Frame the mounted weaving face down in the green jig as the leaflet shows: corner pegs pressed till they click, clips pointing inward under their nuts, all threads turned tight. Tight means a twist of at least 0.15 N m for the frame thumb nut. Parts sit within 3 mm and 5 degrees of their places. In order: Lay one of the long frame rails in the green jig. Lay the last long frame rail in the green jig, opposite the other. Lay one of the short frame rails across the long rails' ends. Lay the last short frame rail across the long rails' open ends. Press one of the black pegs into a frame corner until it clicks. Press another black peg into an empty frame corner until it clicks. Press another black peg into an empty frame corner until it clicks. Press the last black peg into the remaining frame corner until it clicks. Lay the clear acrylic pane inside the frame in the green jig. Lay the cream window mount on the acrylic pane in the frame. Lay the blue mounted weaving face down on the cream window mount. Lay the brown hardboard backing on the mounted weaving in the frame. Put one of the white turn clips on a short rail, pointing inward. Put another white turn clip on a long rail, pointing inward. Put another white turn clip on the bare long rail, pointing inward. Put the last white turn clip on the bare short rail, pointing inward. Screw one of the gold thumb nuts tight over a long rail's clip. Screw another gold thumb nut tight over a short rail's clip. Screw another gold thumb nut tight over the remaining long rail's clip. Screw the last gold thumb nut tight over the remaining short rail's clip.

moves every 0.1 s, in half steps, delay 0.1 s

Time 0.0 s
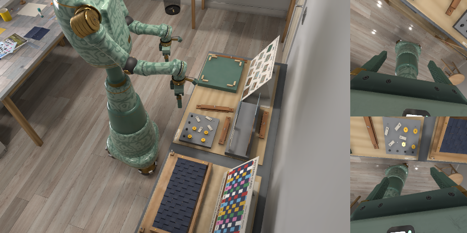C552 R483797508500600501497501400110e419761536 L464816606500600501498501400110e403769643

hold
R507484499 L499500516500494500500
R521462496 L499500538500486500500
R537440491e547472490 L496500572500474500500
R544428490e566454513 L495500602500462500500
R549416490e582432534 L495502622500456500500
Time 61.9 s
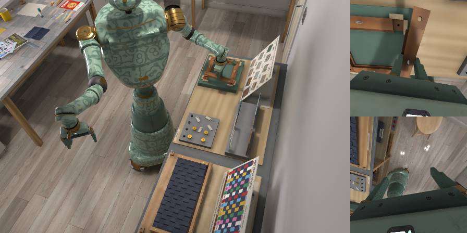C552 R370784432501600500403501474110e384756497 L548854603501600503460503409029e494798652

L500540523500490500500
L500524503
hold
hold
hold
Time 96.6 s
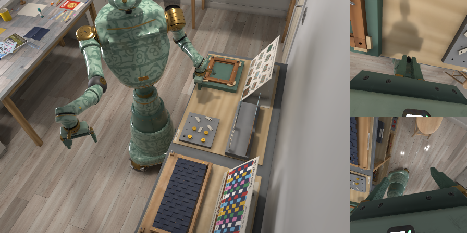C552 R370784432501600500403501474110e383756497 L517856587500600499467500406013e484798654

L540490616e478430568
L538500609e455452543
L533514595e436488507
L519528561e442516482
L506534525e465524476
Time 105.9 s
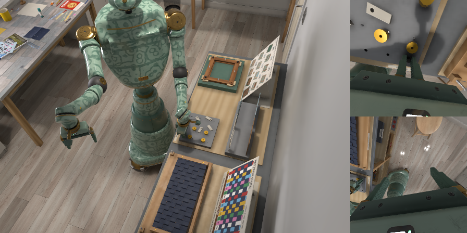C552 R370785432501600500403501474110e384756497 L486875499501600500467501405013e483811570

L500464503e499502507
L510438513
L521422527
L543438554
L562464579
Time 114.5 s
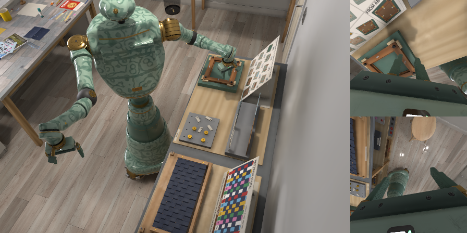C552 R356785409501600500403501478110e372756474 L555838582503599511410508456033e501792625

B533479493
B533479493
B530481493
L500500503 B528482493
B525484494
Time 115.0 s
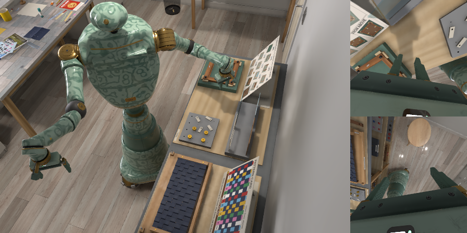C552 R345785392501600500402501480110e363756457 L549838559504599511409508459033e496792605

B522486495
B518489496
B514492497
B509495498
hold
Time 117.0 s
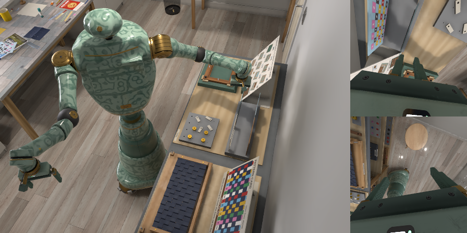C552 R340784383501600500402501481110e358756448 L573831543503599511404499527027e514787580

L517526497
L501520501500502497500
hold
hold
hold
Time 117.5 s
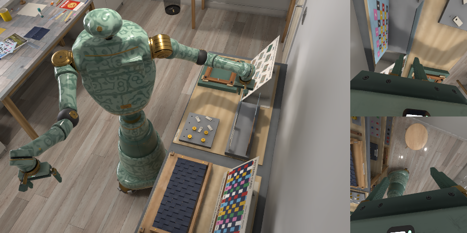C552 R340784383501600500402501481110e358756448 L575834543504599512406500533027e514788578

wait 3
L500508500
L500520500
L499536501
L499546501499500499500
L499542501
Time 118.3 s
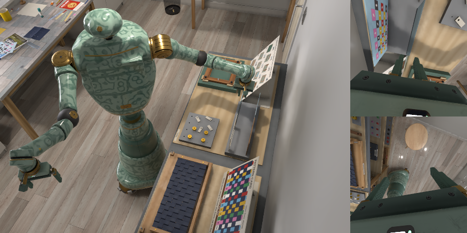C552 R340784383501600500402501481110e358756448 L575840543504599512406500533027e512791576

L500528500
L500514500
hold
L499500501
L499500501500500500474
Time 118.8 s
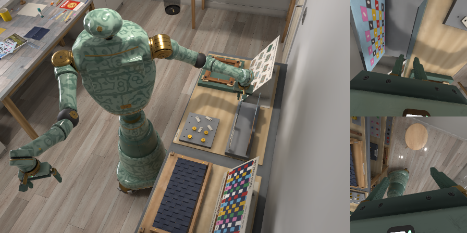C552 R340784383501600500402501481110e358756448 L575845543505599511406501533027e511792576

hold
hold
hold
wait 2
L500482500e500500500
L500460503e503494506
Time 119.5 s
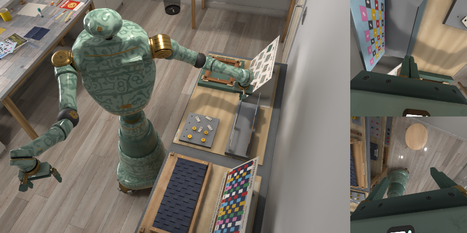C552 R340784383501600500402501481110e358756448 L575845543504599511406501533001e511792576

L499434510499500499500e504484518
L494420525499500496500e500478534
L487440561496500490500e466496551
L479472595493500484500e429516560
L475492616491500480500e408526558
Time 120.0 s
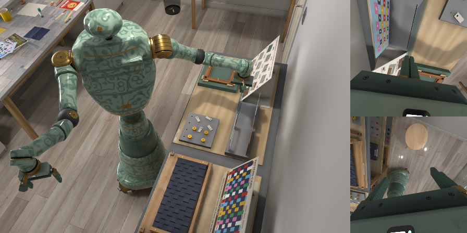C552 R340785383501600500402501481110e358756447 L574830552510599508406507533001e504791586

L473496620491500480500e403526550
L473498620491500480500e404522540
L473498617493500479500e410516531
L472498619493500479500e412512526
L473498617493500479500e422506519
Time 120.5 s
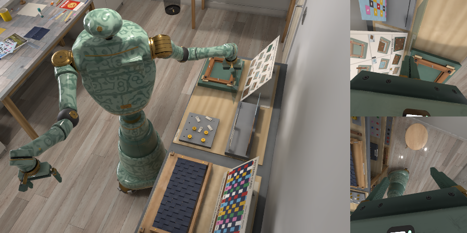C552 R340785383501600500402501481110e358756447 L567829583528596500409527532001e480796596

L473498620493500479500e431502516
L473498617491500480500e441500511
L473498617490500479500e451498510
L473496617491500477500e462494510
L473496617493500479500e475490511
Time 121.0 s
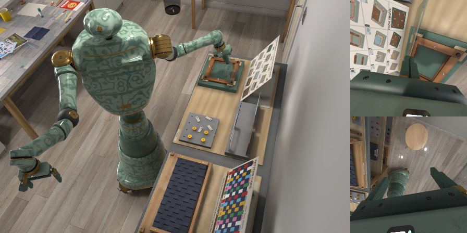C552 R340784383501600500402501481110e358756448 L560829614546589492416546529001e466796599

L473498615493500479500e487488513
L476510606493500482500e499490510
L480524588494500483500
L489534551
L496534518
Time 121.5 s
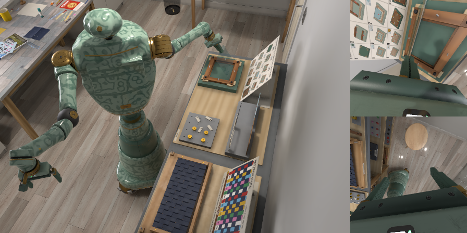C552 R340784383501600500402501481110e358756447 L554832641560579487425561526001e465793602

L501524501500500500500
hold
hold
hold
hold
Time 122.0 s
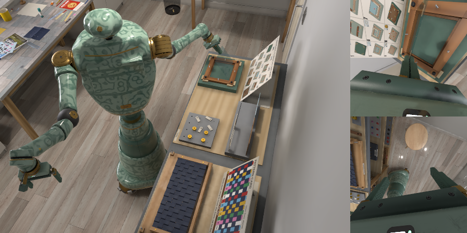C552 R340784383501600500402501481110e358756447 L554836642560579487426561526001e466794601

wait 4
L504504499
L510512499
L511520497
L510522499
L506516500
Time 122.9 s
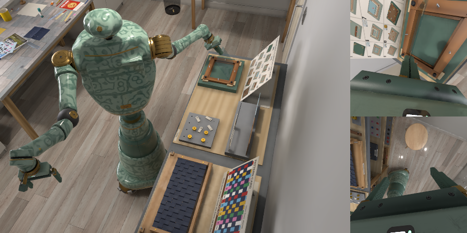C552 R340784383501600500402501481110e358756447 L556839641560579486426561526001e469794600

L503510500
L503504503
L504500507
L504502501501498499500
L501506493504496499500
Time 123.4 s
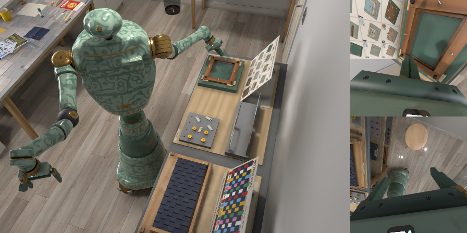C552 R340784383501600500402501481110e358756448 L557841642560579486426561526001e470794600

L501510490507496499500
L503508489506496497500
L501506493
hold
L500500500
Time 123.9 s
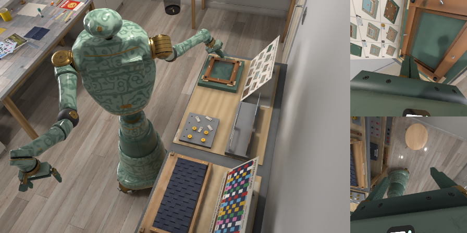C552 R340784383501600500402501481110e358756448 L558843640562578491426562526001e468797598

hold
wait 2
L500500500499500501540
L500500500499500501540
L500500500500500500540
L499498501500500500523
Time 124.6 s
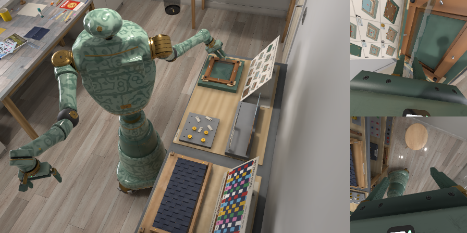C552 R340784383501600500402501481110e358756448 L558843640561578491425561526044e468797598

hold
L501500501
L500502500
L492512503501500501500
L483524506501500504500
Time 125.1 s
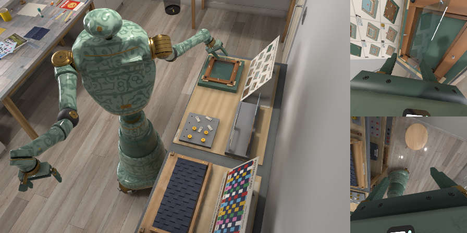C552 R340784383501600500402501481110e358756447 L558843640561579491425561526060e468797598

L477538506503502511500
L476548507504502518500e514498500
L479554507504504527500e527492504
L483552506503504531500e537486508
L487544504506502534500
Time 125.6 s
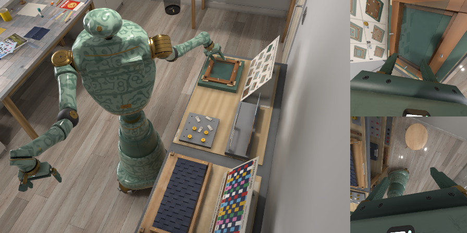C552 R340785383501600500402501481110e358756448 L552855642548587492417548529060e473796599

L490536504507502535500
L490528504506502534500
L492522503503502531500
L494514503501502527500
L494506503500502520500
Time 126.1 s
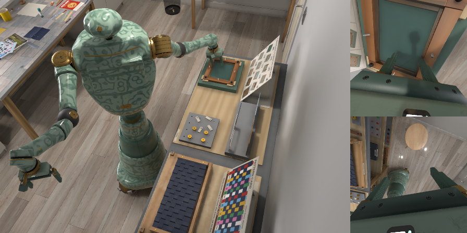C552 R340784383501600500402501481110e358756447 L549863642520598495408521532060e486789600

L492502503
L490498504500500506500
L490490504503500508500
L494484503504500510500
L499488501504500510500
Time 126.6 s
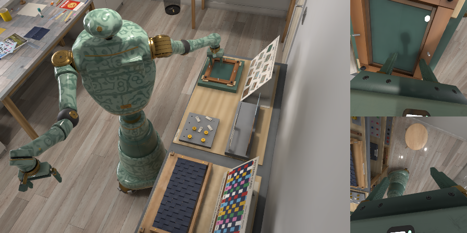C552 R340784383501600500402501481110e358756447 L547863643510599496406511533060e488787601

L500494500
L500498500500500503500
hold
hold
hold
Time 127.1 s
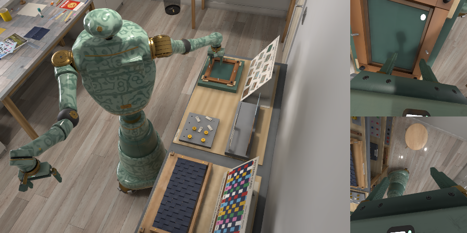C552 R340784383501600500402501481110e358756447 L547862643506600497406507533060e490786601

L500482500
L500464494500500500497
L503450469
L504446436501500501500
L507456405503500500500e456542479
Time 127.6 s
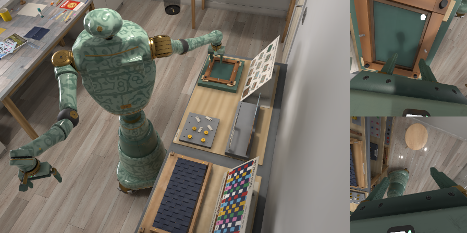C552 R340784383501600500402501481110e358756448 L548854639506600498406507533057e482790602

L510472385501500501495
L511480378501500501500
L511480376501500501497e487532470
L510480374501500501500e496528467
L511480376501500501497e506522472
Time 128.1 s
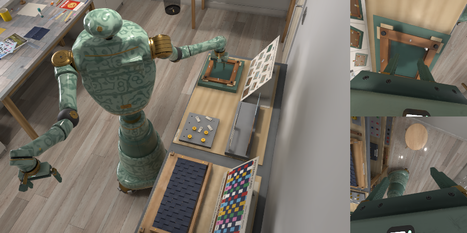C552 R340784383501600500402501481110e358756448 L550846610506600502406505533049e475799594

L511480376e513518473
L511480376500500503500e521516473
L511478376501500501500e530512473
L511478378501500501494e537508474
L511478376501500501500e545504474
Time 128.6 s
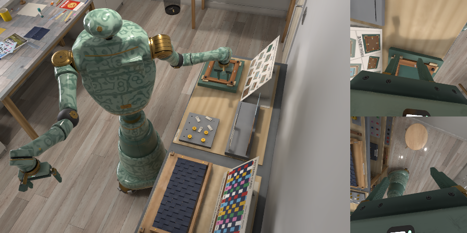C552 R340784383501600500402501481110e358756448 L552841577506600504406504533040e481803587

L512478377501500501500e555490484
L512478377501500501500e571468503
L510478377503500503494e582460500
L508478378e583468479
L510478377501500501500e582474457
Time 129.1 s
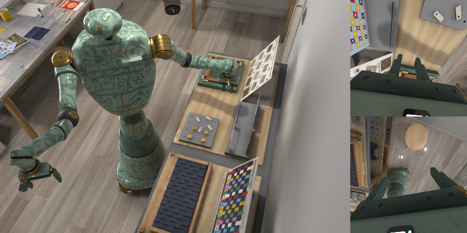C552 R340784383501600500402501481110e358756448 L555835545505600508406502533034e499797584

L511478376e583472445
L511478376503500500495e582468435
L511476376e579466423
L510478377501500501497e571466415
L510490385501500501500e554476412
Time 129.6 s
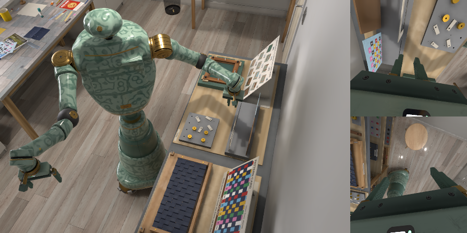C552 R340784383501600500402501481110e358756448 L558830513504599511405501533026e519788566

L508502401e532490414
L504518436
L501528473
L500522494
hold
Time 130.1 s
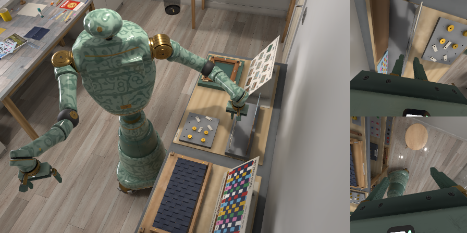C552 R340785383501600500402501481110e358756447 L559834496504599512405499532026e522789553

L500500500
hold
hold
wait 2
L500510500
L500522503
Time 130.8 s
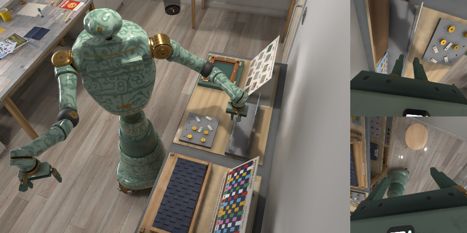C552 R340784383501600500402501481110e358756447 L559834496504599511405500532026e522790553

L500538503
L500548503
L497544500
L500530500
L500514500
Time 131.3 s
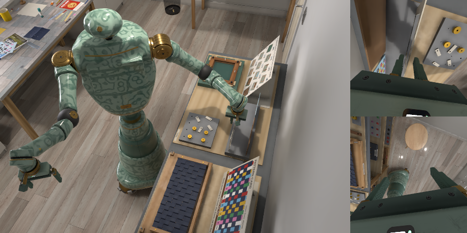C552 R340785383501600500402501481110e358756447 L559844496504599511405500532026e518794551

hold
L499500501
L499500501500500500474
hold
hold
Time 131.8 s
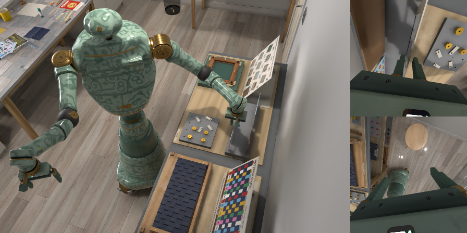C552 R340784383501600500402501481110e358756447 L559846496504599511405500532001e518794551

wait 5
L499498501
hold
hold
L499480501e501498499
L499458501
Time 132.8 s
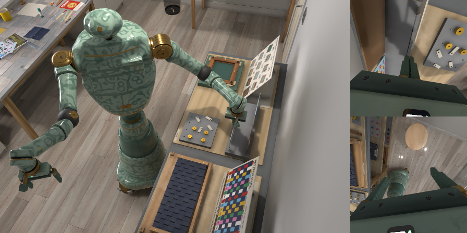C552 R340784383501600500402501481110e358756447 L559844496504599511405501532001e518794551

L499434513499500499500
L500422531
L497444568497502494500e497484571
L496474603494500489500e461512593
L496492626494500486500e431530603
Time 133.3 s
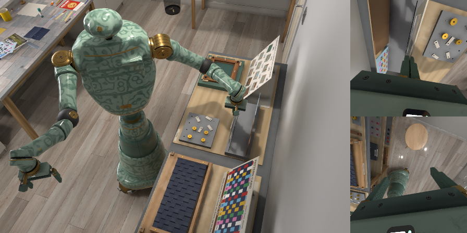C552 R340785383501600500402501481110e358756448 L558830509510599508406507533001e517791566

L496496632496500484500e417532592
L496498632496500484500e407530582
L496500629496498484500e401524571
L497500630496498484500e400518561
L497500630496500484500e400512553
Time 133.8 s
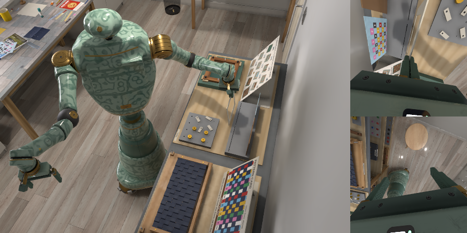C552 R340784383501600500402501481110e358756448 L558829542523597502408522532001e493798587

L495500630496500484500e404506545
L495498627496500484500e408500538
L495498627496500484500e415496531
L496498629494500486500e422494524
L496498626494500486500e434492519
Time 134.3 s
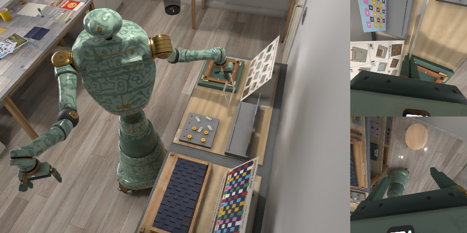C552 R340785383501600500402501481110e358756447 L557829575536593497412535531001e470798596

L495498627496500484500e441490514
L495498624494500483500e451490513
L495498627494500483500e463488511
L495498624494500486500e476486513
L495496624494500486500e489486514
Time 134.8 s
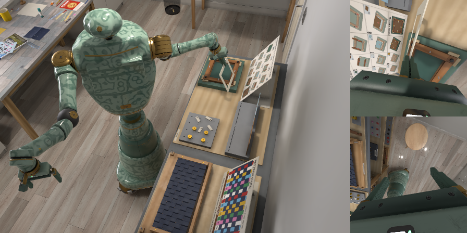C552 R340784383501600500402501481110e358756448 L556828608548587491418549529001e459795600

L496498626493500484500e500486514
L496500623494500483500e511484517
L496510615496498484500e521486513
L496522595496498487500e530490510
L499534558
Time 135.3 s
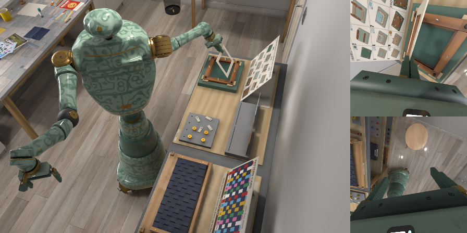C552 R340784383501600500402501481110e358756448 L554830639559579487425561526001e462791604

L500538523
L501526501
hold
hold
hold
